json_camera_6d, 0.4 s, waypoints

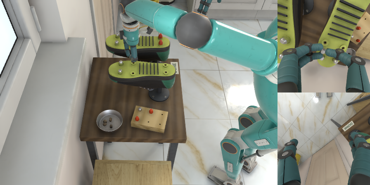R 309 -368 1227, 0 64 77, -65 58 -48, 126, tips 0 -75 146, 12 74 147, -12 74 147. L -28 -140 1130, 0 64 77, 25 74 -62, 5, tips 0 12 129, 12 -10 131, -12 -9 131. Base. Camera 971, 1 -64 -77
{"right": {"position": [0.309, -0.368, 1.227], "rotation": [0.757, 0.506, -0.414, -0.654, 0.582, -0.484], "gripper": 0.126, "thumb": [0.000, -0.075, 0.146], "index": [0.012, 0.074, 0.147], "middle": [-0.012, 0.074, 0.147]}, "left": {"position": [-0.028, -0.140, 1.130], "rotation": [0.969, -0.188, 0.158, 0.245, 0.744, -0.621], "gripper": 0.005, "thumb": [0.000, 0.012, 0.129], "index": [0.012, -0.010, 0.131], "middle": [-0.012, -0.009, 0.131]}, "base": [0.000, 0.000, 0.000]}

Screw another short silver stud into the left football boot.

{"right": {"position": [0.309, -0.368, 1.227], "rotation": [0.757, 0.506, -0.414, -0.654, 0.581, -0.484], "gripper": 0.126, "thumb": [0.000, -0.075, 0.146], "index": [0.012, 0.074, 0.147], "middle": [-0.012, 0.074, 0.147]}, "left": {"position": [-0.028, -0.139, 1.132], "rotation": [0.960, -0.212, 0.182, 0.279, 0.738, -0.614], "gripper": 0.000, "thumb": [0.000, 0.005, 0.125], "index": [0.012, -0.004, 0.128], "middle": [-0.012, -0.003, 0.127]}, "base": [0.000, 0.000, 0.000]}
